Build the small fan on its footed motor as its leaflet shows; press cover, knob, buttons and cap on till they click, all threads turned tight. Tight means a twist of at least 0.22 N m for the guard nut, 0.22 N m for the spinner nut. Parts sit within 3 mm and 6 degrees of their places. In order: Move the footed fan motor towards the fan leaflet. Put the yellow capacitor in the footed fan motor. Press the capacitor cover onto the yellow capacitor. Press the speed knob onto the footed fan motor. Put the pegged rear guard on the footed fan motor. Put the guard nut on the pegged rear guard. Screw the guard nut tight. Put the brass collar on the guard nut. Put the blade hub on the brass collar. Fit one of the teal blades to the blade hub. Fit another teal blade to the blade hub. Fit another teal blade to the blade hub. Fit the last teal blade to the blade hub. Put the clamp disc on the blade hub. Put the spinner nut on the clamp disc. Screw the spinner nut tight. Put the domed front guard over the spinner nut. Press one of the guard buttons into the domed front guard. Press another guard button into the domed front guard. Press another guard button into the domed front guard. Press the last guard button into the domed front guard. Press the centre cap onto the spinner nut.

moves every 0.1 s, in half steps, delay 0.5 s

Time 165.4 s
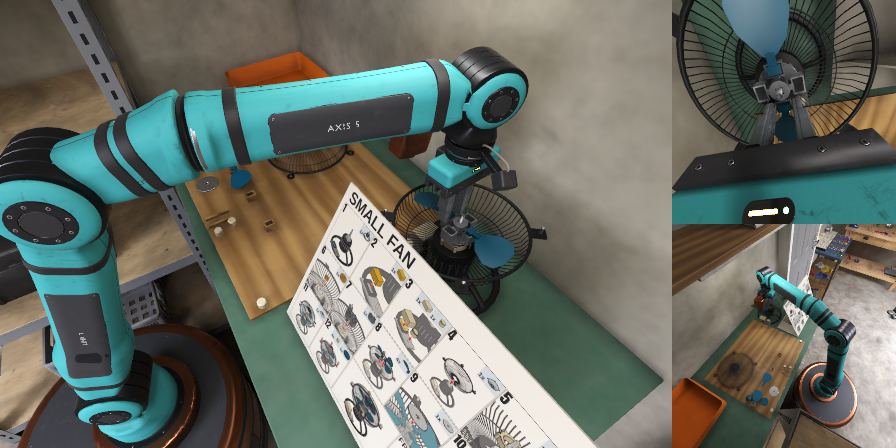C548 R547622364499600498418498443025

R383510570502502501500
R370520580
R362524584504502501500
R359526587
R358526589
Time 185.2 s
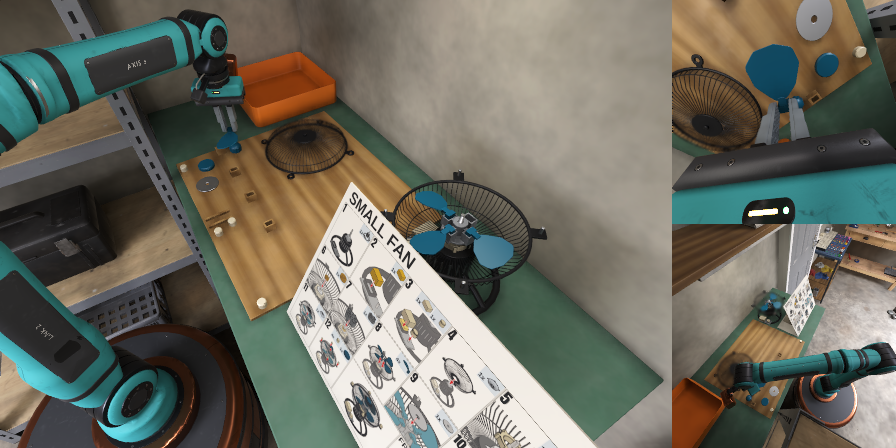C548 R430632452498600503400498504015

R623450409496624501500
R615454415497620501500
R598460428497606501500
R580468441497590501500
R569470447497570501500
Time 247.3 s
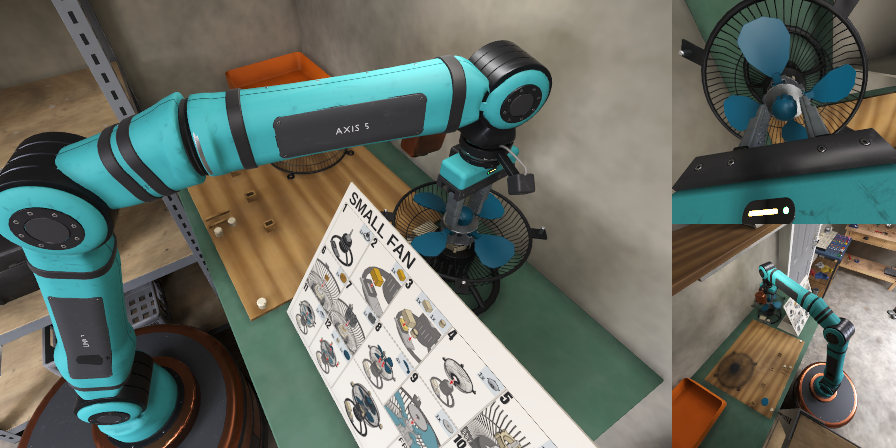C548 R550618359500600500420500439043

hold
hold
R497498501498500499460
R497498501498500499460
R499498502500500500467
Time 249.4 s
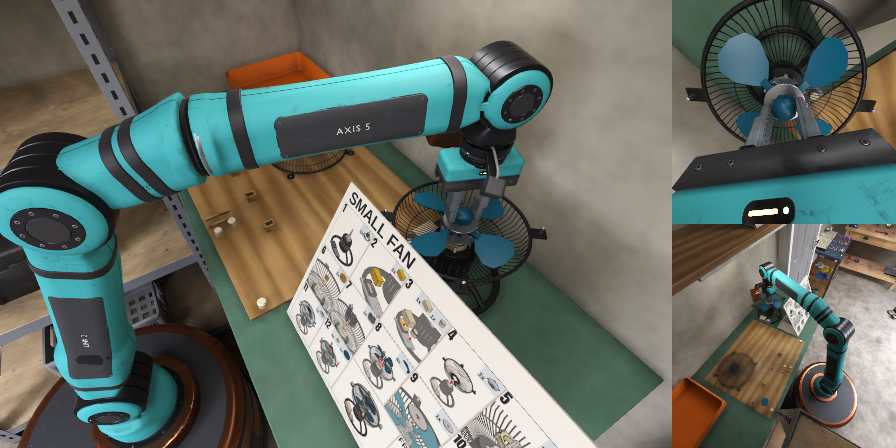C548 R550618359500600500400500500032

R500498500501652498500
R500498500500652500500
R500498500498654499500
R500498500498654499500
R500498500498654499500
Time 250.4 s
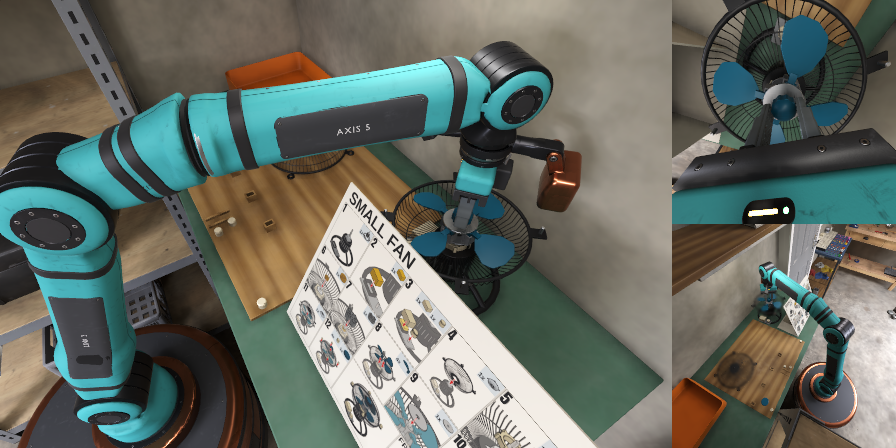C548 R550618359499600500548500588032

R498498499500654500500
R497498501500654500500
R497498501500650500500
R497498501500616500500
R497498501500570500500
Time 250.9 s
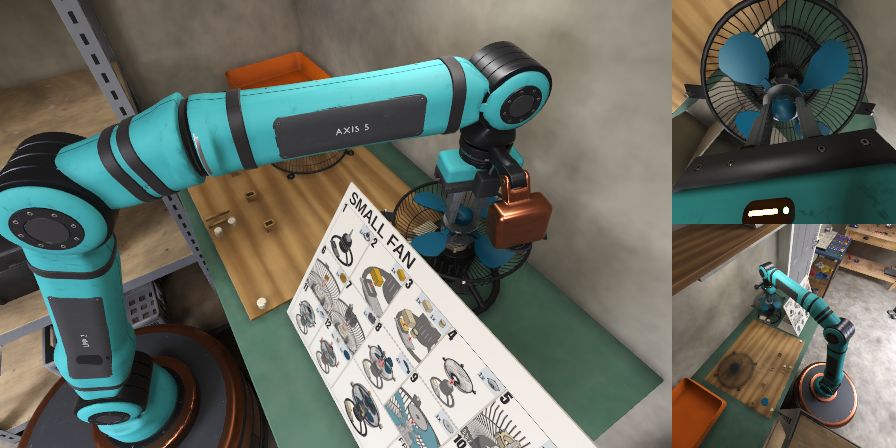C548 R550618359500600500600500504032

hold
hold
hold
hold
R497498501500500500511
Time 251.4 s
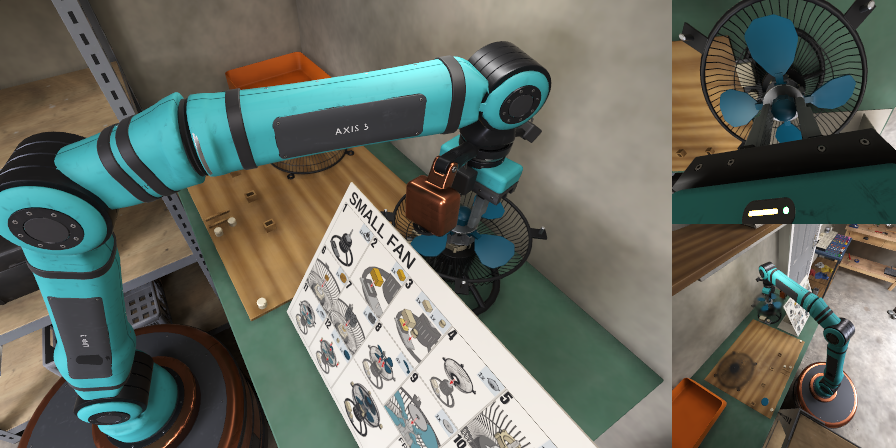C548 R550618359500600500557500418032

hold
hold
hold
R498496499500484500500
R498496499500442500500
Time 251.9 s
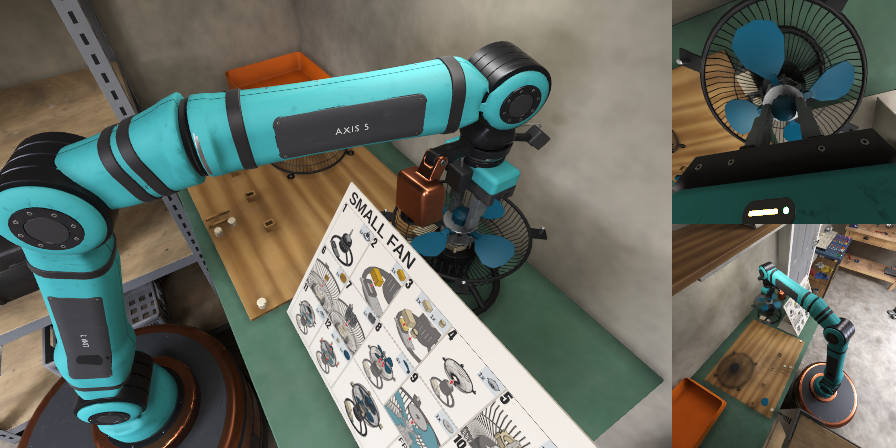C548 R550618359500600500546500411032

R498496499500396500500
R497496501500364500500
R496496501500352500500
R497498501500348500500
R496498501500348500500
R497498501501348498500
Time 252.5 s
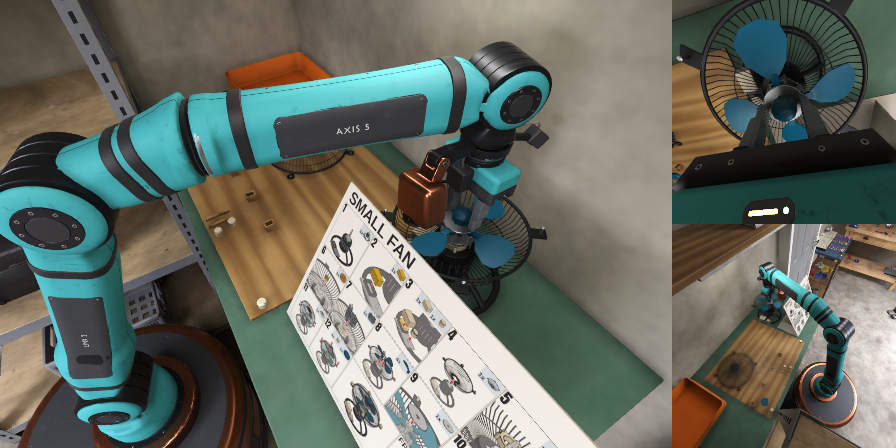C548 R550619359500600500553500415043

R496496501501348498500
R496496501501348498500
R496496499499346497500
R498498499499346497500
R497498501500348500500
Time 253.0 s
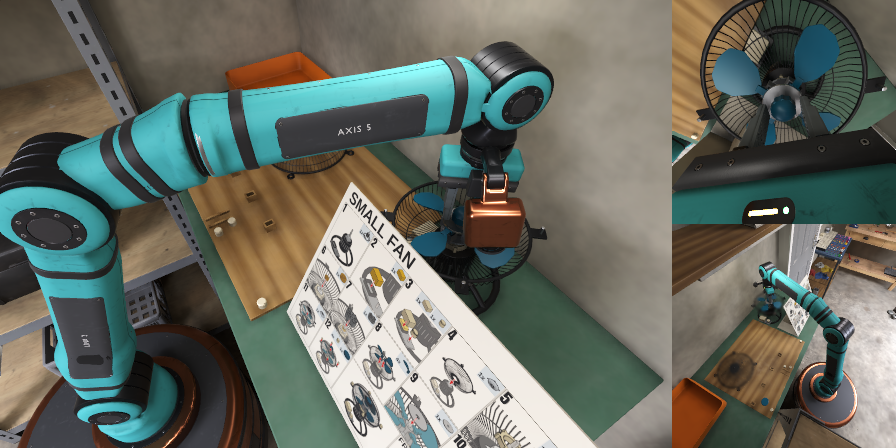C548 R551619359499600500600501494043

R497496501500348500500
R497496501500348500500
R497496501500348500500
R496496501500348500500
R497498501500348500500
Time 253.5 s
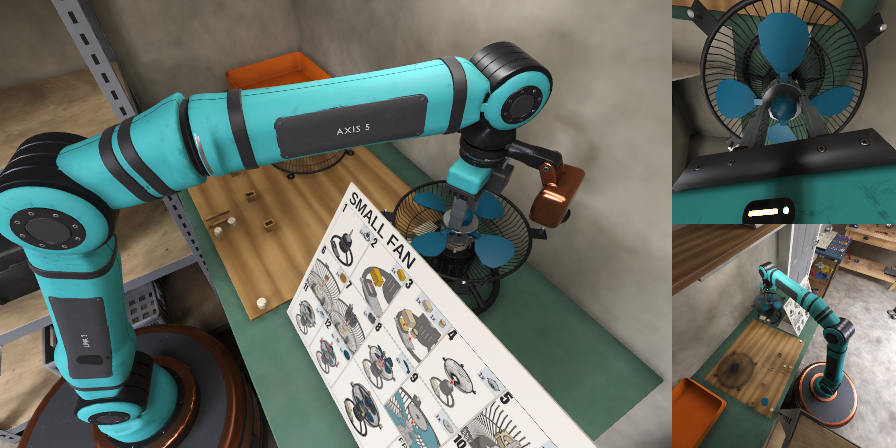C548 R550619359500600500556500583043

R498498499500346500500
R498498499500346500500
R498496499500346500500
R497496501500348500500
R497496501500348500500
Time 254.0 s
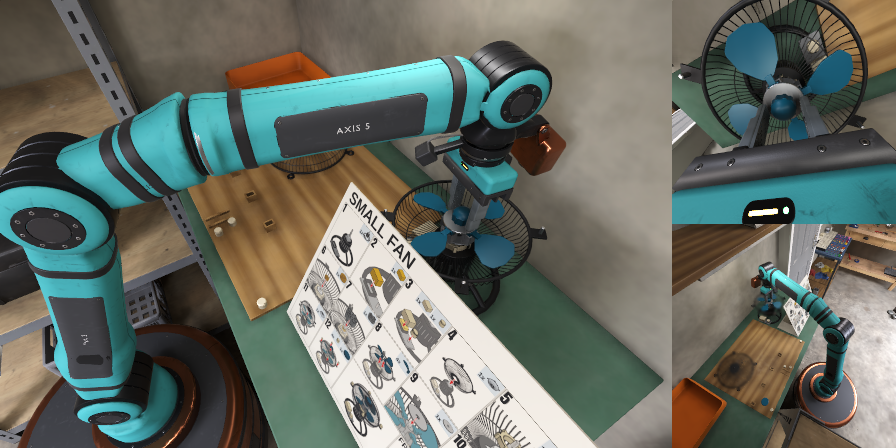C548 R550618359500600500457500590043

R497498501499348502500
R497498501499348502500
R498498499499348502500
R498496499500348500500
R496496499500354500500
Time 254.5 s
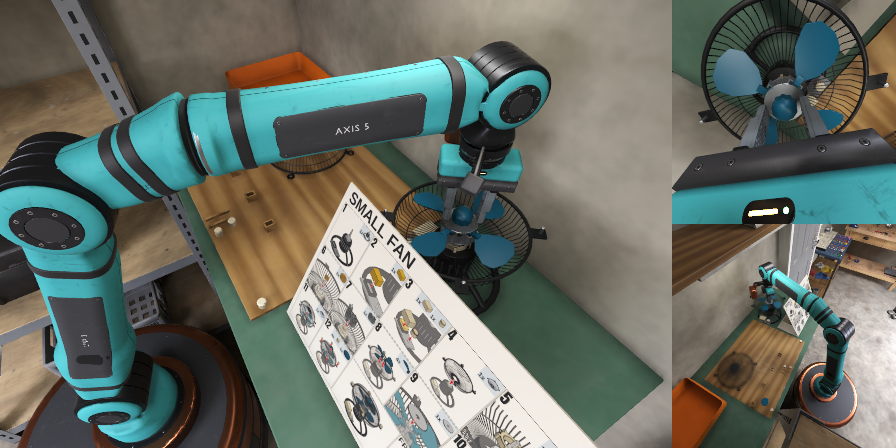C548 R551618359500600500400500509043

R496496501500394500500
R497498501500438500500
R497498501
hold
hold
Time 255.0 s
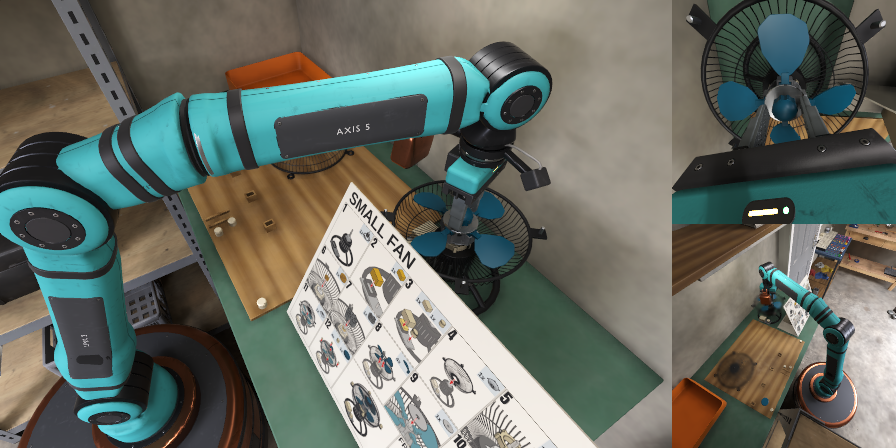C548 R551619359500600500441500419043

hold
R497496501498500499460
R497496501498500499460
R497496501500500500460
hold
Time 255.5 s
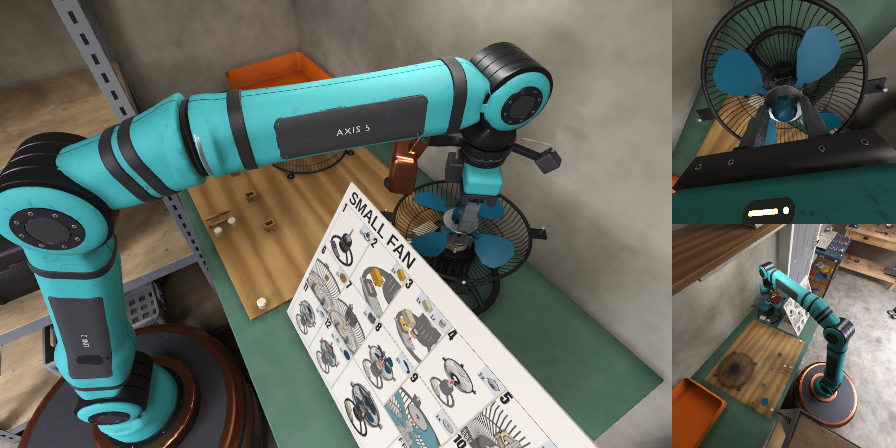C548 R551619359500600501485501401043

hold
hold
R496498501500500500466
hold
R497498501500524500500
R497498501500568500500
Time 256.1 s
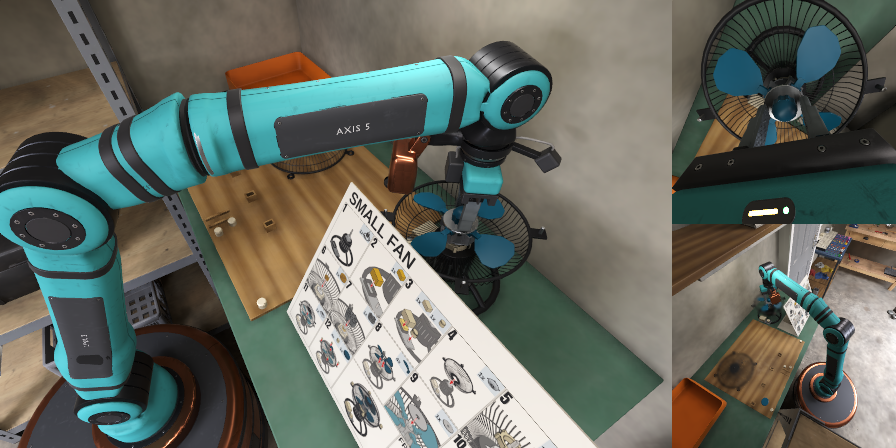C548 R551618359500600500485500401043

R497498501500612500500
R497498501500640500500
R497498501500650500500
R497498501500652500500
R497498501500652500500
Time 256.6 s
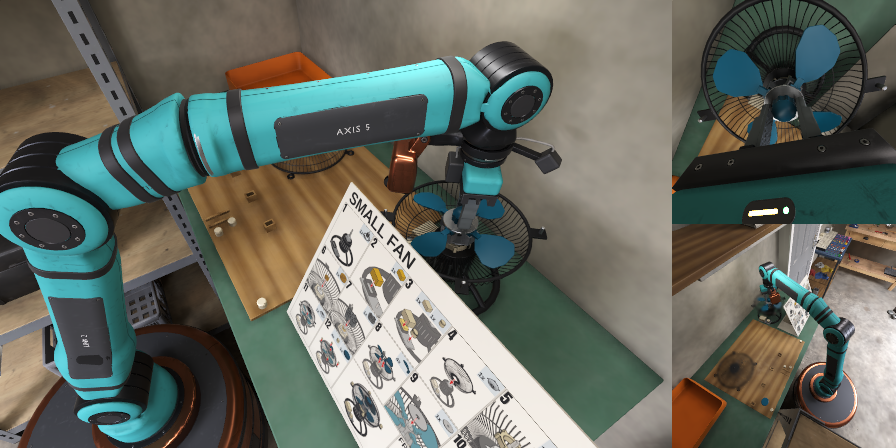C548 R551618359500600500480500402033

R497498501500652500500
R497498501500652500500
R497498501500652500500
R497498501500654500500
R499498502500654500500
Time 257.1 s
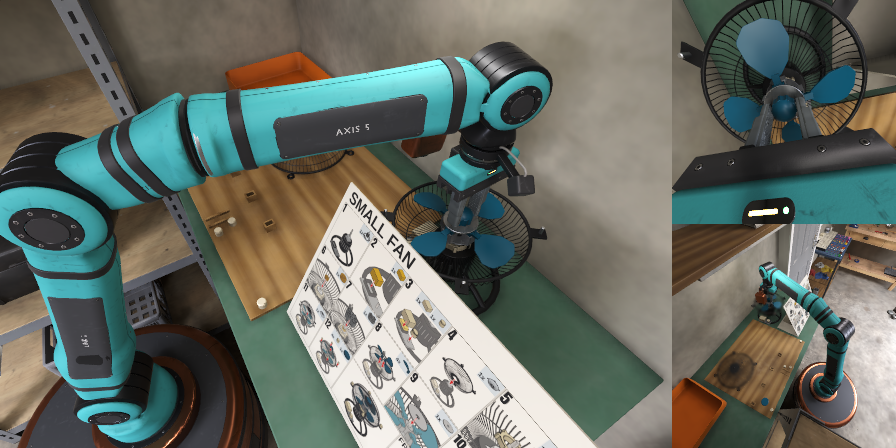C548 R550618359500600500409500458033

R499498502500654500500
R499498502501652498500
R499498502501652498500
R499498502501652498500
R499498502501652498500
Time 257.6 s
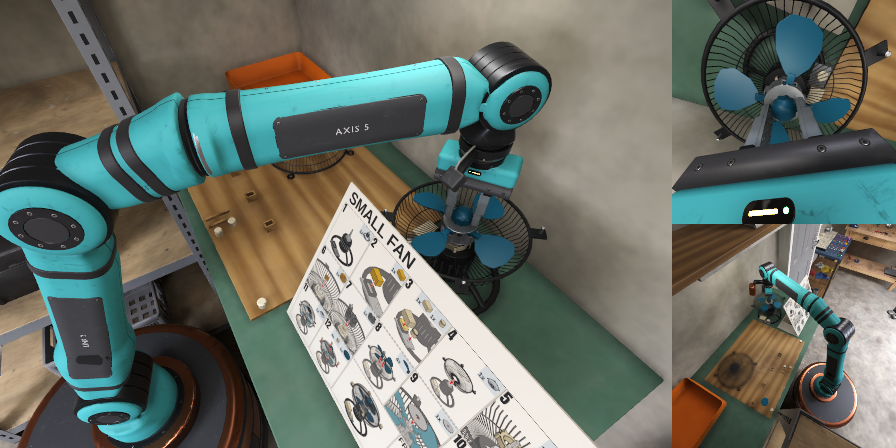C548 R550619359500600500417500556033

R499498502501652498500
R500498500501654498500
R500498500499654497500
R500498500499654497500
R500498500498652499500
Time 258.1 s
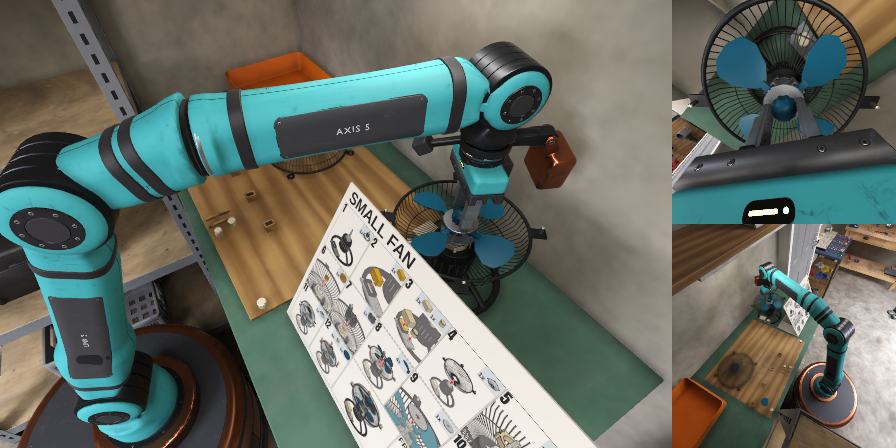C548 R550619359499600500506500600033

R500498500500652500500
R498498499500652500500
R498498499500654500500
R498498499500654500500
R498498499500654500500
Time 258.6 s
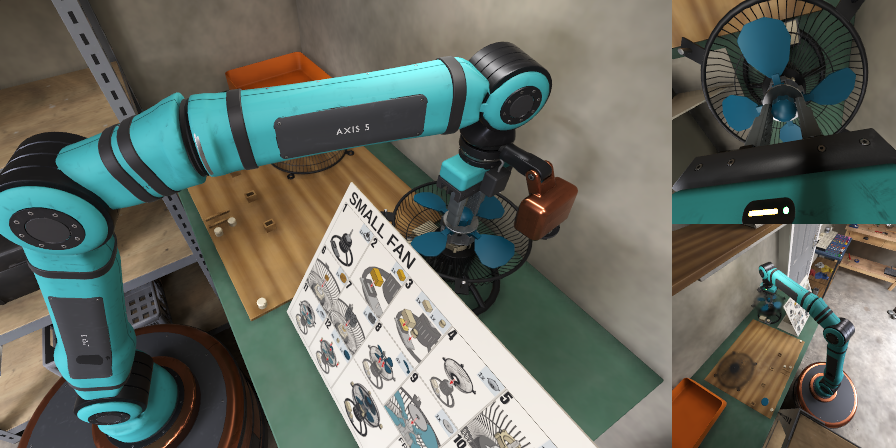C548 R550619359500600500589500545033

R498498499500638500500
R498498499500598500500
hold
hold
hold
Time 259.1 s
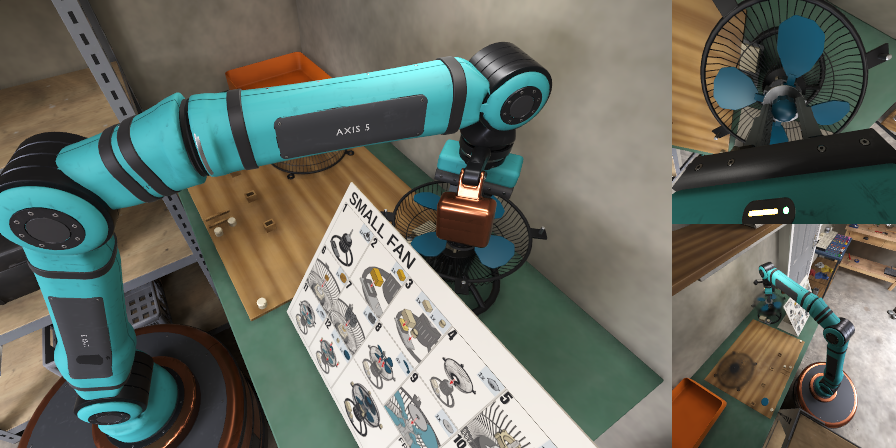C548 R550619359500600500584500447033

hold
R496498499500500500510
hold
hold
R497496501500468500500
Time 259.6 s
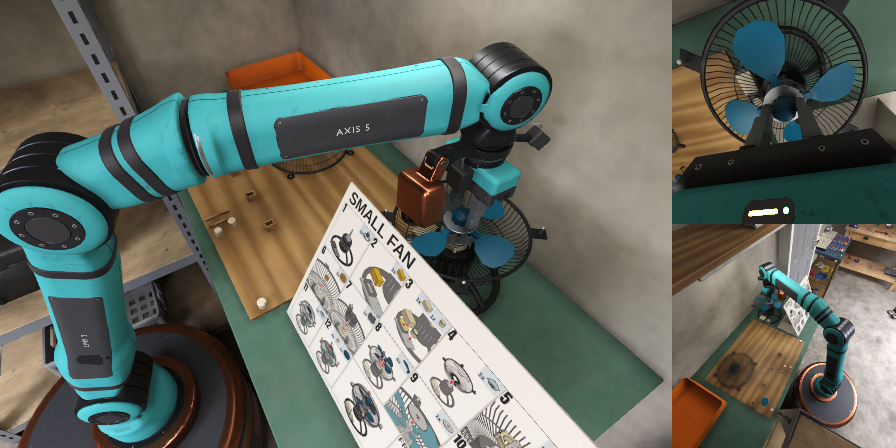C548 R551619359500600500546500411033

R497496501500422500500
R497498501500380500500
R497498501498358499500
R496498501498350499500
R496496501499348497500
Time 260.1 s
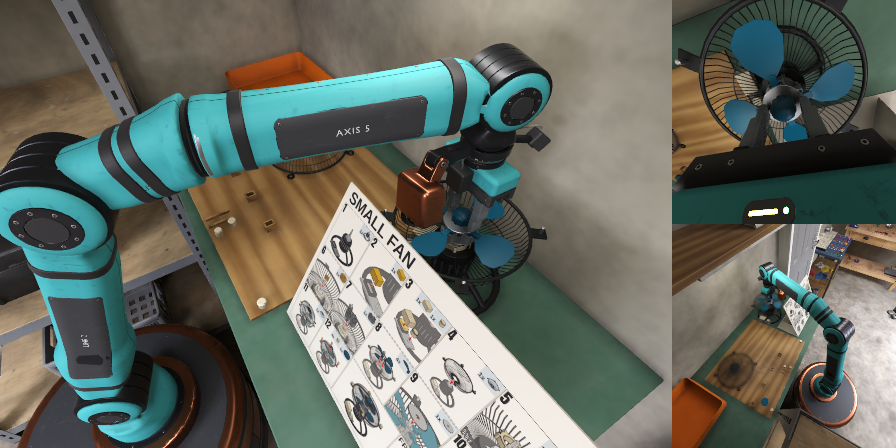C548 R550619359500600500546500411043

R496496501500346500500
R497496501500348500500
R497496501500348500500
R497498501501348498500
R496496501501346498500
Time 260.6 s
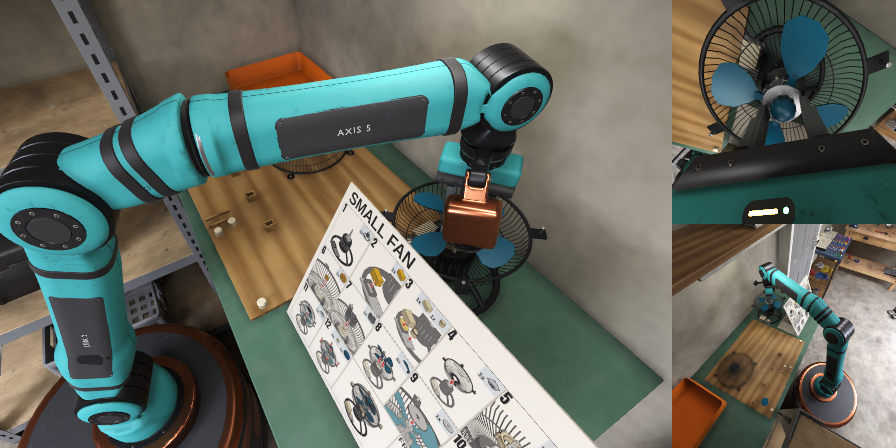C548 R551619359500600500596500472043

R496496501501346498500
R497496501500348500500
R497498501500348500500
R498498499500348500500
R498498499500348500500
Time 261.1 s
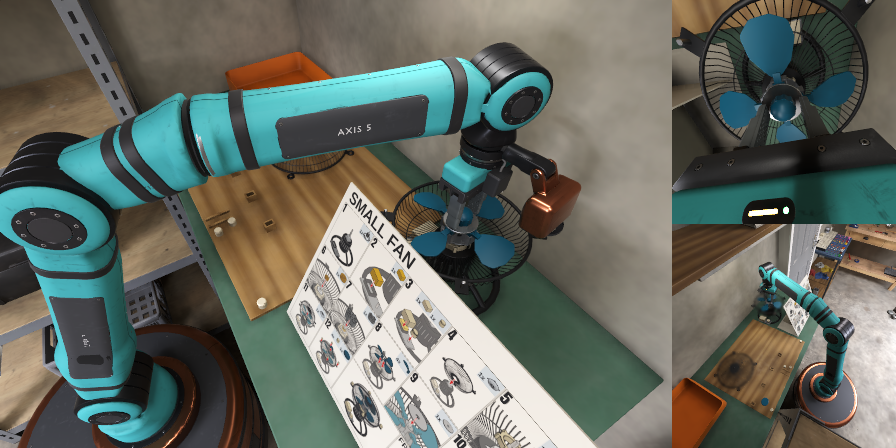C548 R550619359500600500573500568043

R498496499500348500500
R497496501500348500500
R497498501500346500500
R496498501500346500500
R496498501500346500500
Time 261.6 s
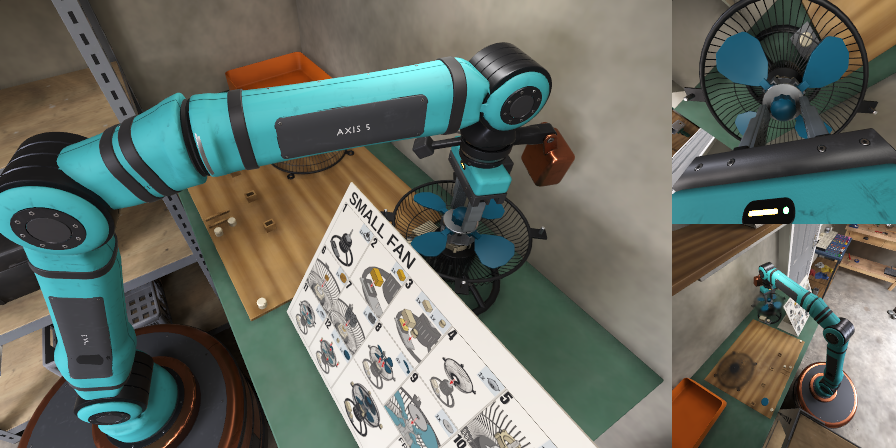C548 R550619359500600500479500598043

R498496499500348500500
R498496499500348500500
R498496499499348502500
R497498501499348502500
R497498501499348502500
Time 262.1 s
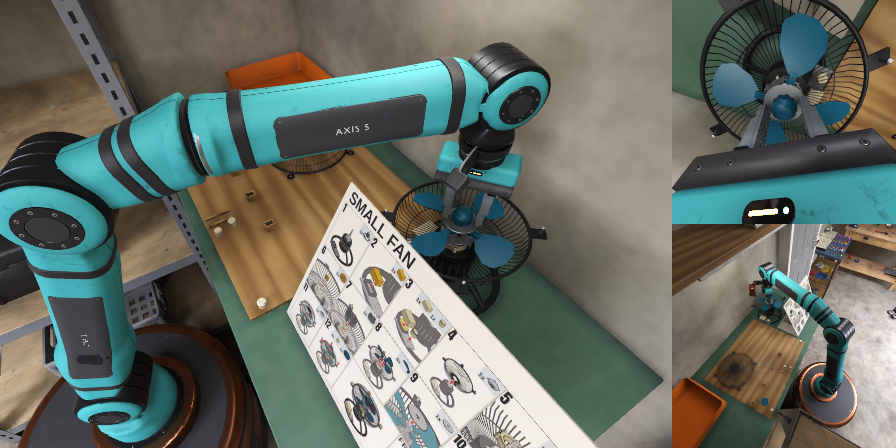C548 R550619359500600500405500531043

R497498501500348500500
R497496501500368500500
R497496501500412500500
hold
hold
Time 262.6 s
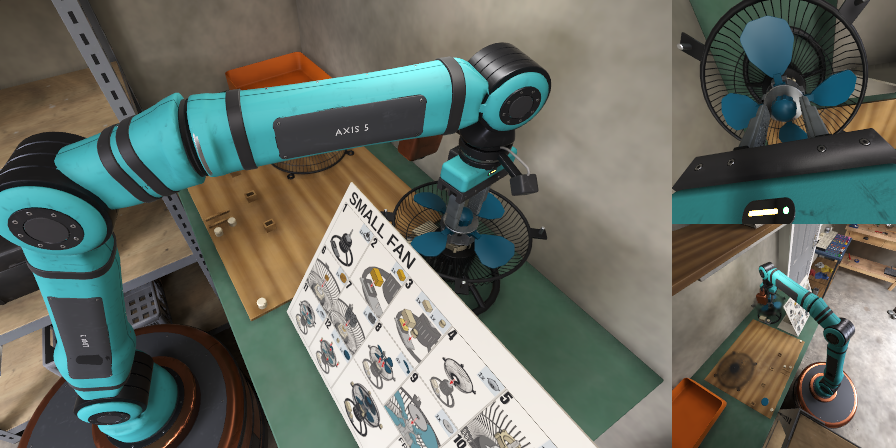C548 R550619359500600500424500434043

R496498501498496499500
hold
hold
R497496501500500500460
R498496499500500500460
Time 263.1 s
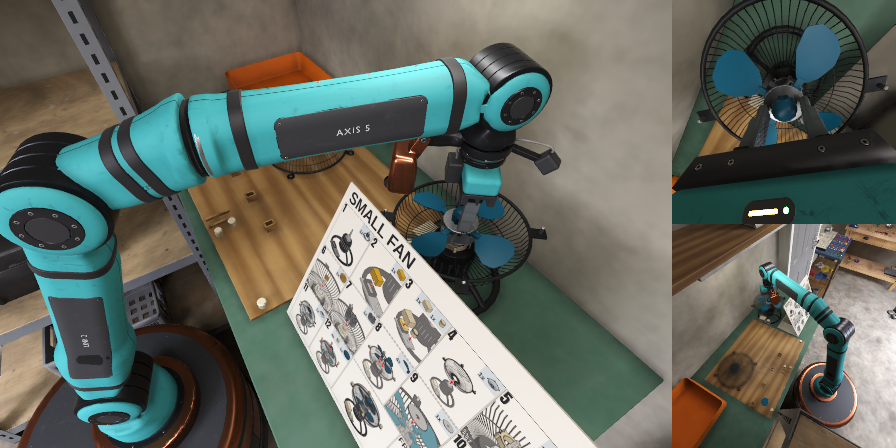C548 R551619359500600500484500401043

R498496499500500500467
hold
R497496501500506500500
R497496501500542500500
R498496499500586500500
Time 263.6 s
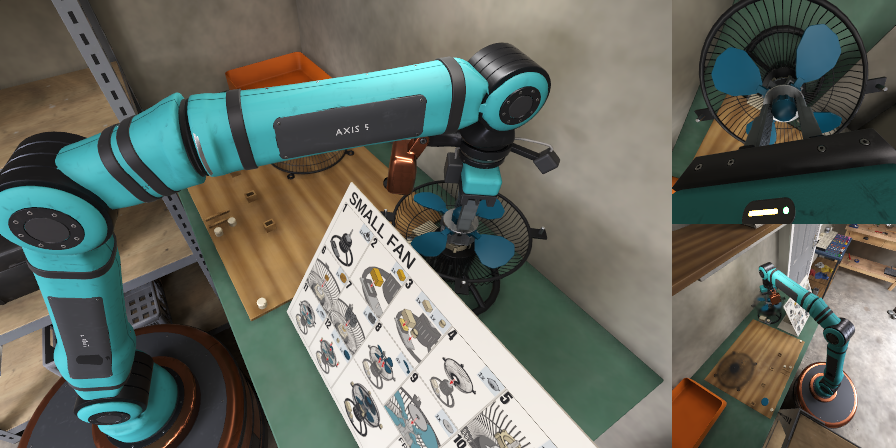C548 R550619359500600500485500401033

R498496499500626500500
R498496499500644500500
R498496499501650498500
R498496499501652498500
R498496499501654498500
R498496499501654498500
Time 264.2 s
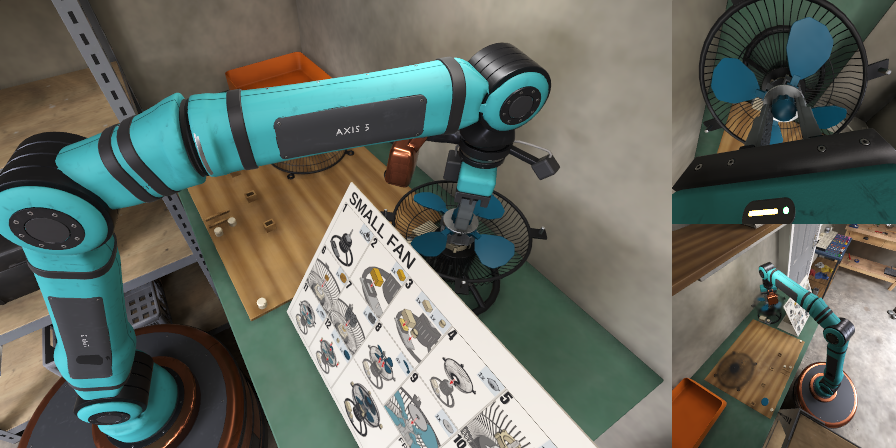C548 R550619359500600500461500408033

R498496499501654498500
R498496499501652498500
R498496499501652498500
R498496499501652498500
R498496499501654498500
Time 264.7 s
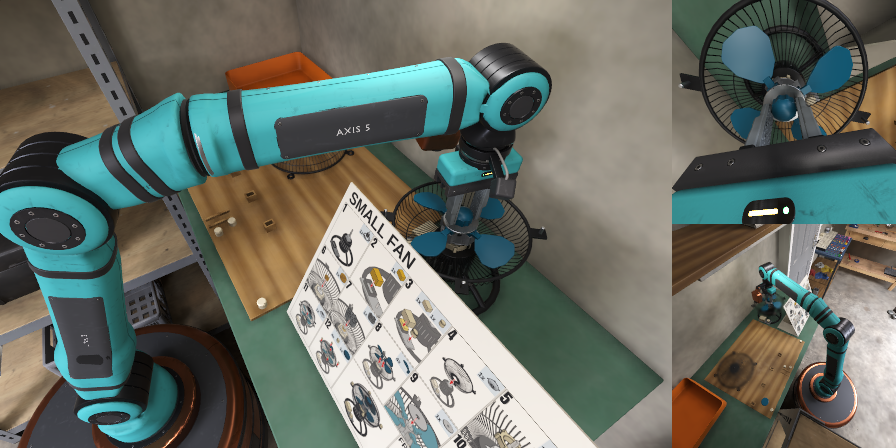C548 R550619359500600500401500485033

R498496499500654500500
R498496499500654500500
R497496501500652500500
R497496501500652500500
R497496501500652500500
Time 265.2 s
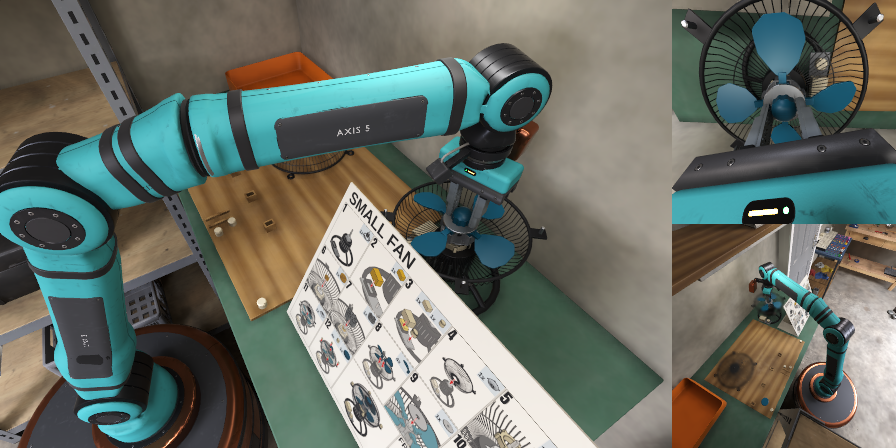C548 R550619359500600500436499577033

R497496501500654500500
R497498501500654500500
R497498501500654500500
R497498501500652500500
R497498501500652500500
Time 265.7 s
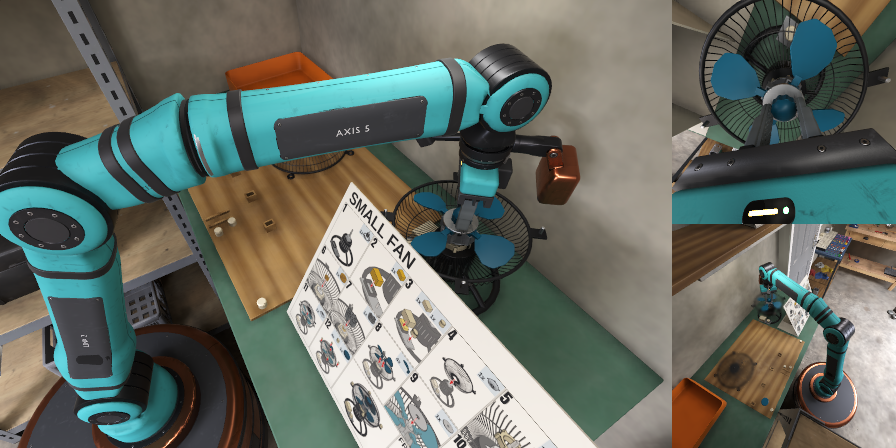C548 R550619359500600500534500594033

R497498501500652500500
R497498501500652500500
R498498499500652500500
R498498499500652500500
R498498499500624500500
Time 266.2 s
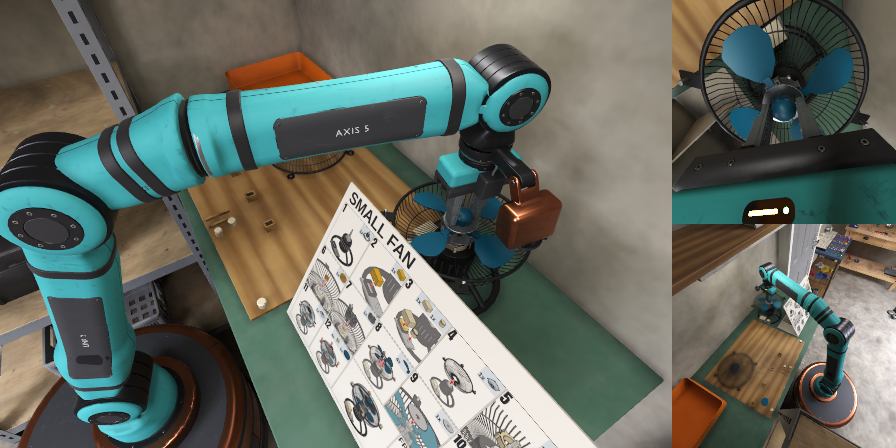C548 R550619359500600500598500518033

R497496501500580500500
R497496501500538500500
hold
hold
hold
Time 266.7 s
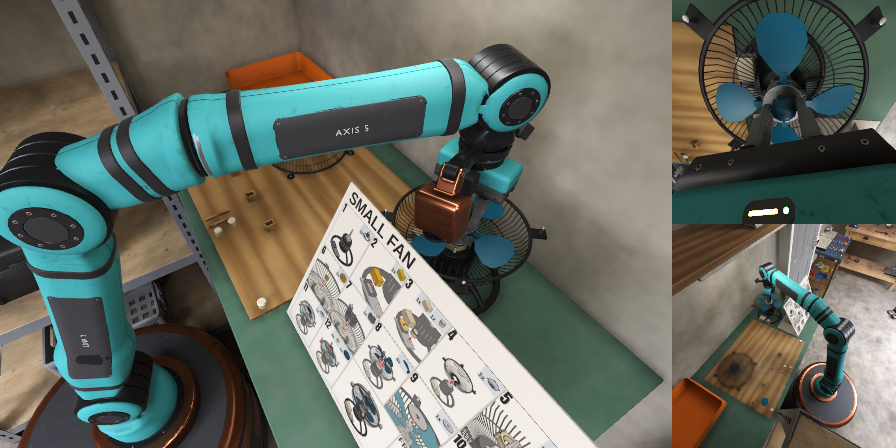C548 R550619359500600500566500425033

R497496501500500500510
hold
hold
R498498499
R498498499500490500500
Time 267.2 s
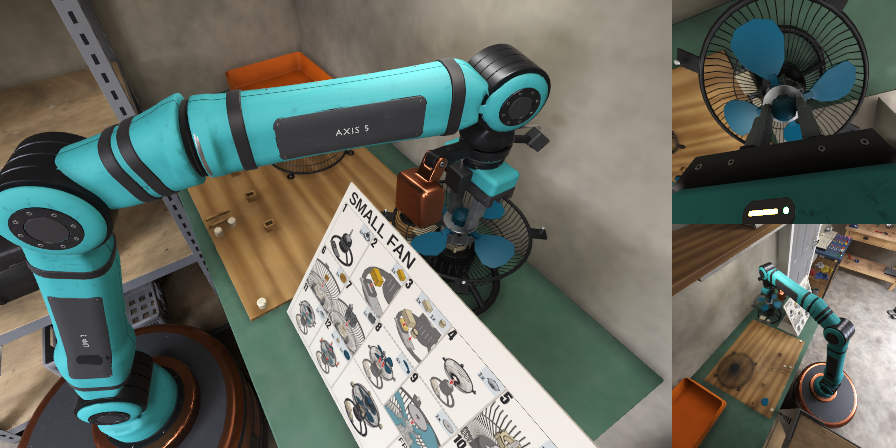C548 R550619359500600500546500411033

R498498499500452500500
R496498501500410500500
R496496501500376500500
R496496501500362500500
R497496501500356500500
R497498501500356500500
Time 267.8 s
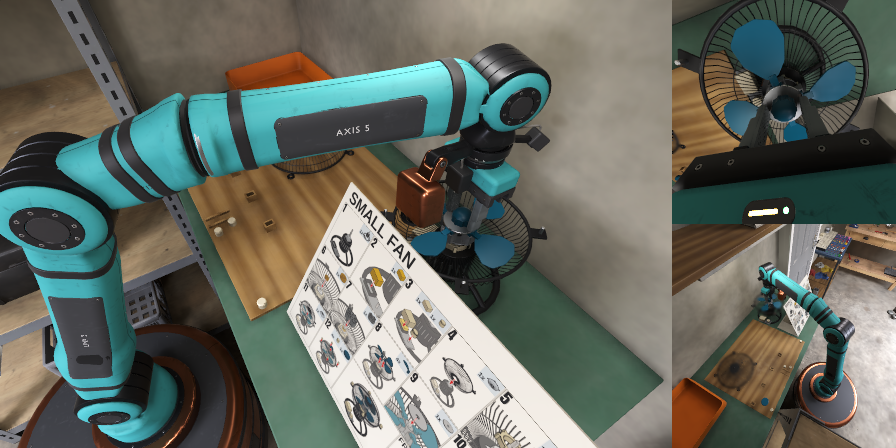C548 R550619359500600500546500411043

R497498501501354498500
R496496501501356498500
R496496501501356498500
R496496499501356498500
R498498499498354499500
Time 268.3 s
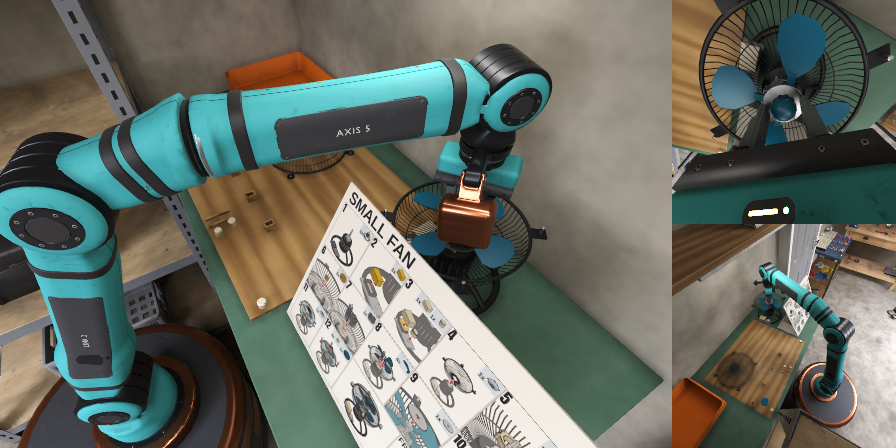C548 R550619359499600500594501466043

R498498499500354500500
R497496501500356500500
R497496501500356500500
R497496501501356498500
R497498501501364498500
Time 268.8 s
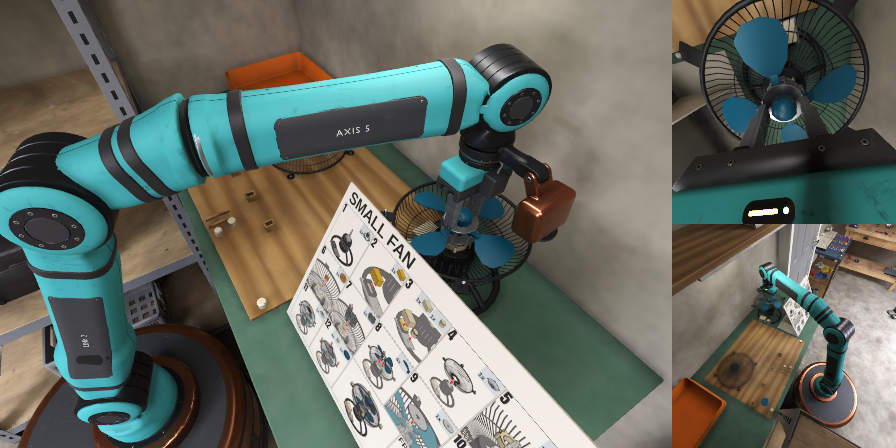C548 R550619359500600500581500559043

R497498501501402498500
hold
R498496499500480500500
hold
hold
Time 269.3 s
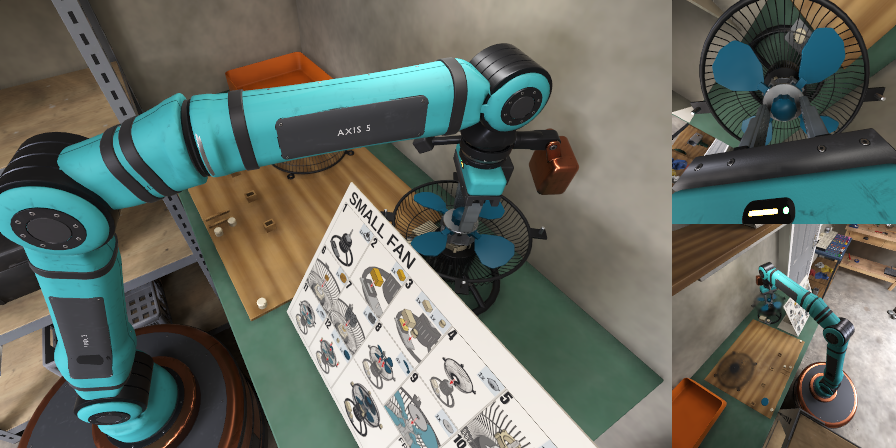C548 R550619359500600500496500600043

R496498501500500500460
R496498501500500500460
R496498501500500500463
hold
hold
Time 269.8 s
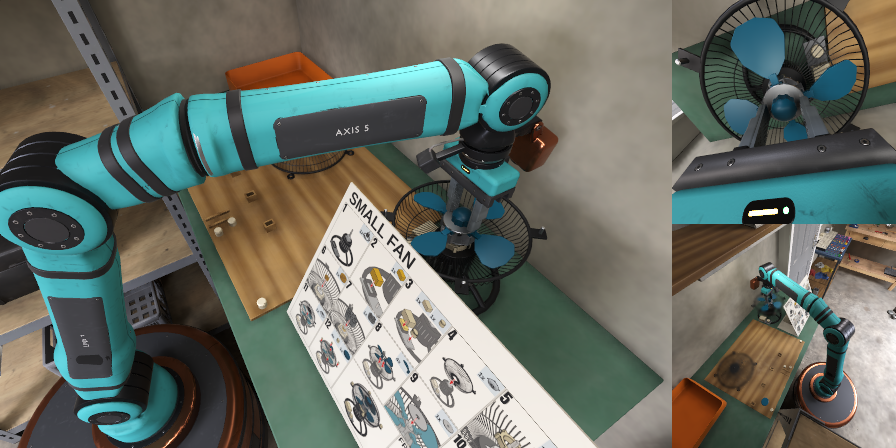C548 R550619359500600500454500589043

R498498499500528500500
R498498499500572500500
R498498499500614500500
R498498499500638500500
R498498499500646500500
R496498499500648500500
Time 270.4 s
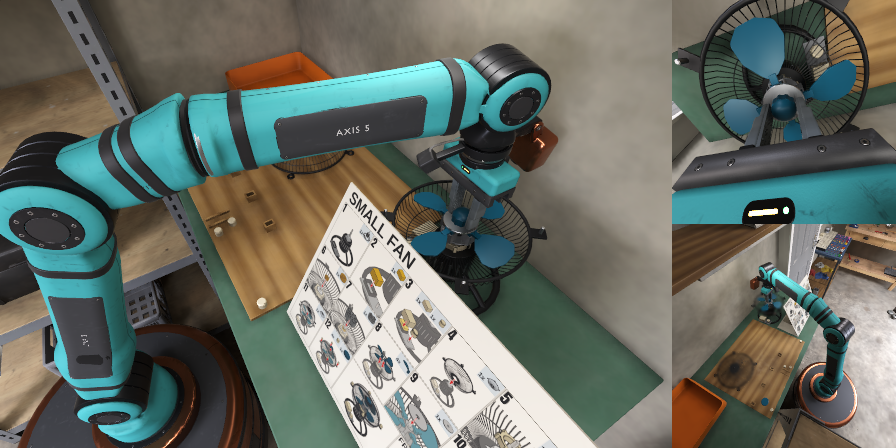C548 R550619359500600500454500589033

R496498499500648500500
R496498499500648500500
R496498499500648500500
R496498499500648500500
R496498499500648500500
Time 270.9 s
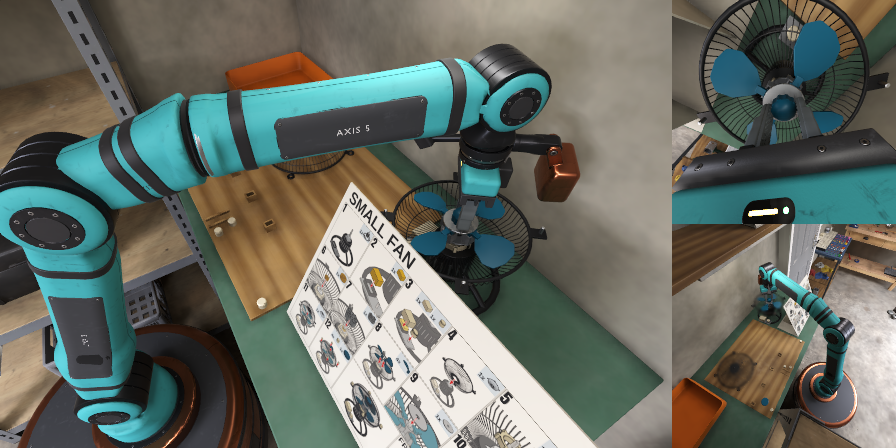C548 R550619359500600500529500596033

R496498499500634500500
R496498499500610500500
R496498499500586500500
R496498499500572500500
R496498499500566500500
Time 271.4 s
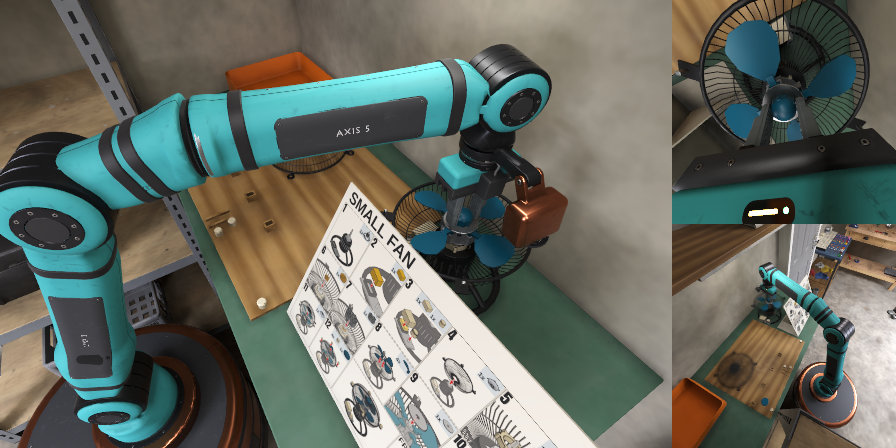C548 R550619359500600500596500527033

R496498501500566500500
R497498501500554500500
hold
hold
hold
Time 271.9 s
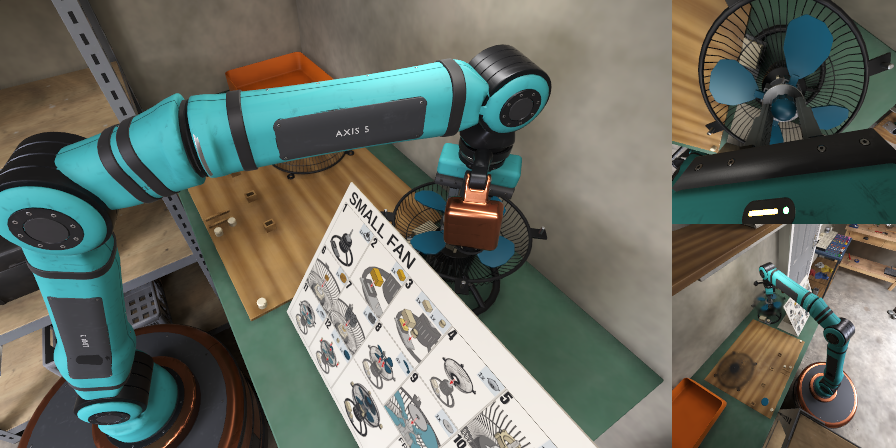C548 R550619359500600500592500460033

hold
R497498501500500500500
hold
hold
hold
